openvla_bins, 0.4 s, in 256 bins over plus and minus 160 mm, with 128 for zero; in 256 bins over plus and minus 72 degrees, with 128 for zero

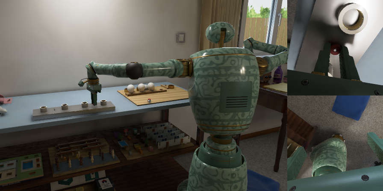R 779 -185 1905, -2 96 28, 98 7 -19, 110. L -300 44 1521, -1 96 28, -55 -24 80, 18. Base. Camera 522, 1 -96 -28

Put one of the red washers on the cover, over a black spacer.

128 128 128 128 128 128 255 128 134 130 128 128 128 0 128 128 128
